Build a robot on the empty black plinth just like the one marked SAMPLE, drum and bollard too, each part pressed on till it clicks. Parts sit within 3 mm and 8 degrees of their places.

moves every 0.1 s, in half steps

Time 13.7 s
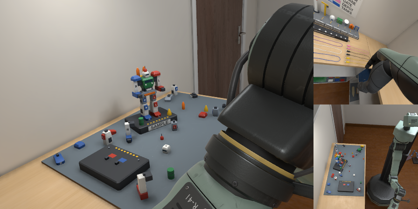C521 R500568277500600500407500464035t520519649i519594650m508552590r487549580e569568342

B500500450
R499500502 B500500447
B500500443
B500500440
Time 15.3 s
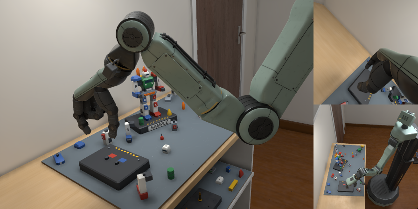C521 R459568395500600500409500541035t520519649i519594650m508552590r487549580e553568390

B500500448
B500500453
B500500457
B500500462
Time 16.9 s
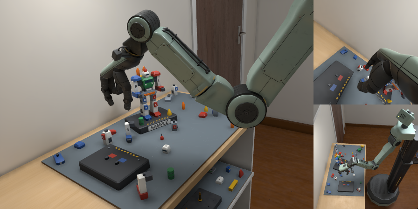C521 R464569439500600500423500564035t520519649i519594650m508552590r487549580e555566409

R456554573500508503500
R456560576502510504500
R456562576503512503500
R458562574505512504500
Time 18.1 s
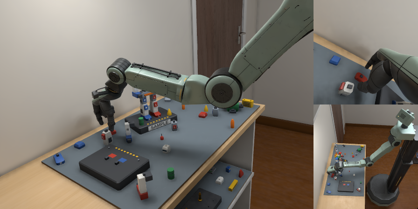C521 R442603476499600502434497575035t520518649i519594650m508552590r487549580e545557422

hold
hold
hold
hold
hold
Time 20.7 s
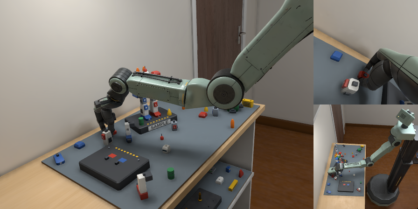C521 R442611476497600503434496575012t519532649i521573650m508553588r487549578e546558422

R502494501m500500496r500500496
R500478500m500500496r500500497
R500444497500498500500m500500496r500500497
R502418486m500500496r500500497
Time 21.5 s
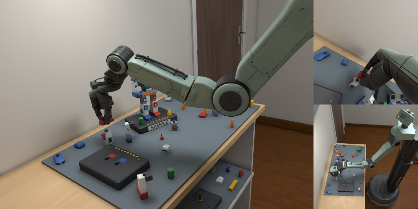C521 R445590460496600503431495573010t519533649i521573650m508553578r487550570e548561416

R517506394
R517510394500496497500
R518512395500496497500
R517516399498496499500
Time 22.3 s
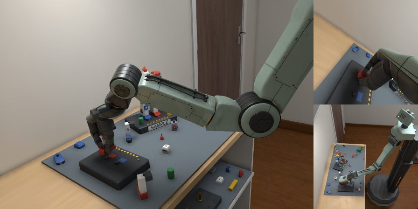C521 R451598423497600503428496570011t519533649i521573650m508554576r486551568e559569400

R503522490
R500508497
hold
R500500500
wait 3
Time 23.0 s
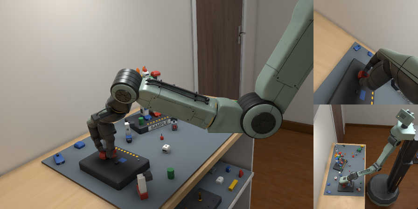C521 R451600422497600503428496570011t519533649i521573650m508554576r486551568e560570399

R500502500498502499500
R502504501500504497500
R502504501501504498500
R500504500
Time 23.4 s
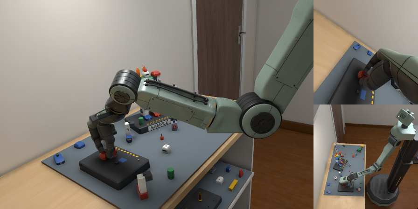C521 R452601422498600503430497571011t519533649i521573650m508554576r486551568e560570399

R500506500
R500506500
R500510500
R500514500
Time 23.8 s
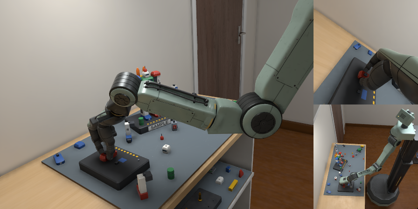C521 R451603422498600503430497571011t519534649i521573650m508554576r486551568e560570399

R500510500
hold
hold
R502510501t503523493i504479492r500501500
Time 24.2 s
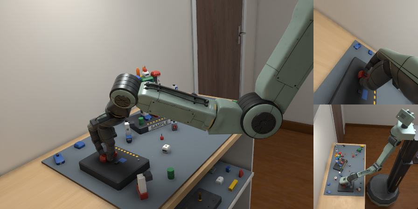C521 R451604422498600503430497571011t519533649i521573650m508554576r486551568e560570399

R503518500t503524493i504477492
R503522500t504525492i504477491
R500526500
R500526500
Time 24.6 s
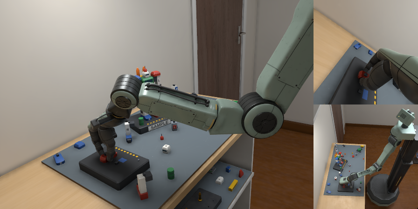C521 R451604422497600503430496571011t519534648i521573650m508554576r486551568e560570399

R502524501
R503516500
R501506498
R501500498
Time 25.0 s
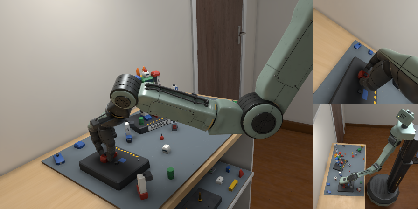C521 R451604422498600503430497571011t519533648i521573650m508554576r486551568e560570399

R501494498500500500500
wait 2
R501494498t502519495i503483494
R500492500t501507499i501494499
Rt500499500i500501500
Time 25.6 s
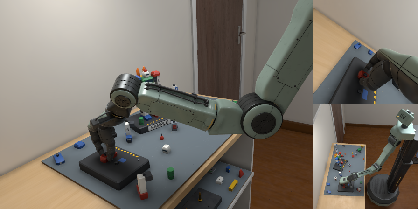C521 R451604422498600503430497571011t519533649i521573650m508554576r486551568e560570399

R500490500
R500484500t500499500
R499478502500498500500t500499500i500501500
R482466506503486497500t500497500i499505500m500500502r500499502
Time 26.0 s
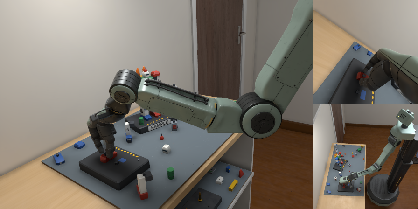C521 R451600422498600503430496571013t519532649i521574650m508554576r486551568e559570399

R464456511506474492500t500494500i498509500m500498505r500499506
R447472516511460491500t500492500i498511500m500497507r500499506
R438492518513450490500t500491500i499511500m500499507r500499507
R438504518518444491500t501494500m500501505r501499506
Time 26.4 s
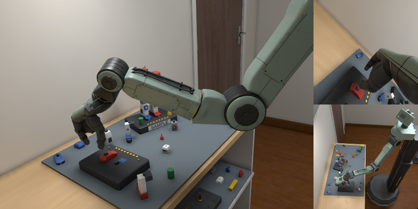C521 R443594425502600509415497552024t519525649i520585650m508551582r486550574e550564402

R443508515518442494500t501498500i500504500m500502504r501499505
R447508516518444497500m500500503
R450508515518444500500m500500503
R450510515520442501500
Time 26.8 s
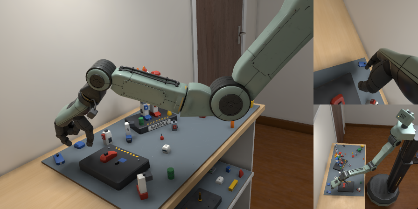C521 R428596429499597526400498505031t520521649i519591650m508552588r487549580e543558406

R450512515520442504500
R447512516518444507500m500500501
R449514517516448506500
R450516518515454507500
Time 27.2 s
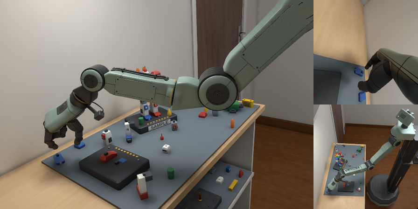C521 R416598433484592536407498463031t520522649i519591650m508552589r487549580e536552411

R453520518511460509500
R463524513506474508500
R475524511503486505500
R486518504
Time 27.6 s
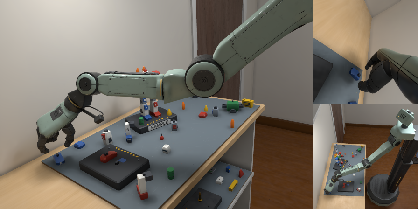C521 R407603437472588537417497444031t520522649i519591650m508552589r487549580e529544416

R494508500
R498502499
hold
hold
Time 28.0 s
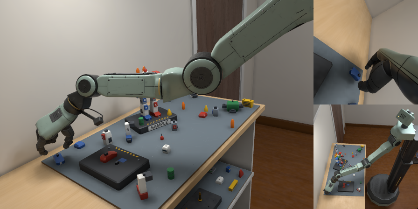C521 R406604437471588537417496444031t520522649i519591650m508552589r487549580e529543416

hold
hold
R502512501t500503500i500497500
R503524503t500505500i500495500
R500530503i500495500
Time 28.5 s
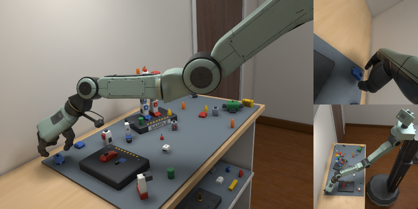C521 R406606437471588537417497444027t520524649i520588650m508552589r487549580e529543416

R499530502t500504500i500495500
R500522500t499504500i500495500
R501514498t500504500i501495500
Rt500504500i501495500
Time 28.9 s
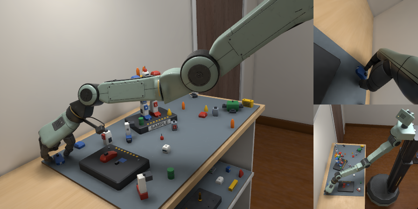C521 R406611437471588537417496444020t519528649i520582650m508552589r487549580e527542417

Rt501505500i501495500
Rt501505500i500495500
Rt501506500i500495500
R500506500500498500500t501507500i500495500
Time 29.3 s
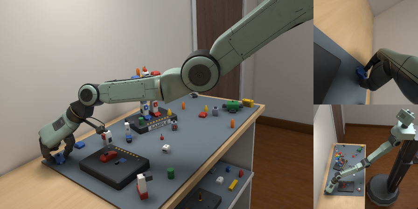C521 R407611437471588537417497444015t518530649i521576650m508552589r487549580e527542416

Rt502507500i501495500
Rt502504499i500499500
R497508500t502511497i501492497m500500499r500500499
Rt503519495i502485495m500499496r500500496
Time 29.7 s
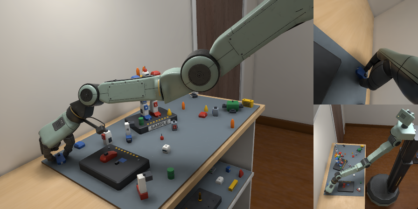C521 R406611437471588538417497444013t518531649i521573650m508552589r487549579e527541417

Rt503525493i503481493
Rm500500496r500500496
Rt504524494m500500496r500500497
R500504500t504523494m500500496r500500497
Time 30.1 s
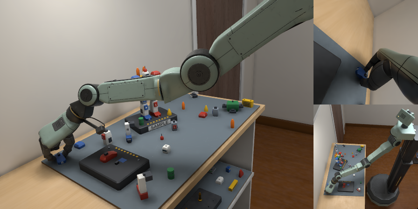C521 R406611437471588537417497444011t517532649i521572650m508552584r487549574e527541417

R500494500m500500496r500500497
R503480500498498499500m500500496r500501497
R514458502500492500500t504520495i502485495m500500496r499501497
R527442505500484500500t503513497i501491497m500500496r499501497
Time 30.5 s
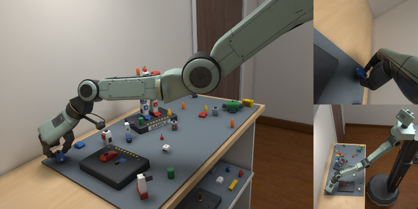C521 R407606437470588537419497441010t518533649i521573650m508552579r487550570e530544417

R542444507500482500500t503512497m500501497
R563458512500476500500t503514497i502489497r500501498
R583476513498470499500t503517496i502485496m500502499r500502499
R596490516498466499500t503519495i503483495
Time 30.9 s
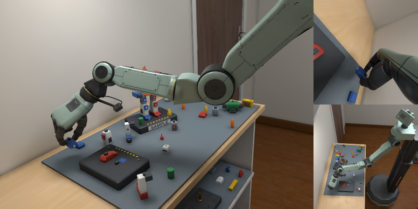C521 R421597439463588531431497427011t518534649i521574650m508554576r486551568e540554419

R604500517498462499500t503520494i503480493
R606506517498458499500t503521494
R605508518500456497500
R605508518500458497500
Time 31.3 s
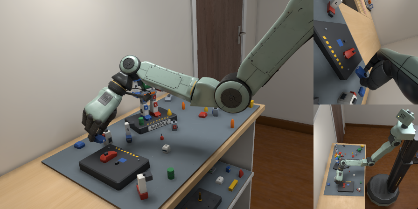C521 R443597442455588518457497410011t518534649i521574650m508554575r486552567e553562423

R606508517498460496500
R606510517498462496500
R605512516500464497500
R595522515500470497500
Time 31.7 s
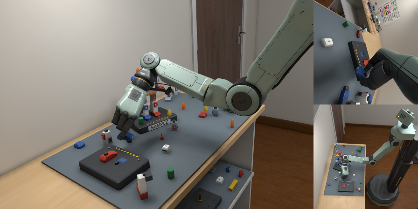C521 R467599445452588505484497401011t518534649i521573650m508554575r486552567e563567426

R579536512498476496500
R553542508498486496500
R527538505500494497500
R512528502t502519494i503481493
